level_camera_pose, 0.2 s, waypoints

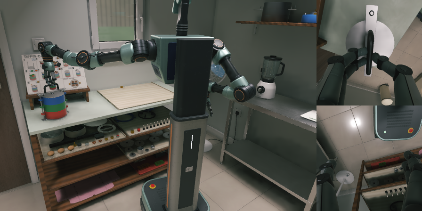R 349 671 1457, 0 100 0, -94 0 -34, 126, tips 0 -75 146, 12 74 147, -12 74 147. L -695 430 1385, -1 100 -1, 81 0 -59, 6, tips 0 12 145, 12 -10 146, -12 -11 147. Base. Camera 1465, 1 38 93, 100 -3 0
R587668614500600500406500466126t500500500i500500500m500500500 L326608596499600499581500441006t500500500i500500500m500500500 B500500500

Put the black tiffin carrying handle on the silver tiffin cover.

L326608596499600499581500441000t500476487i500521489m500522489
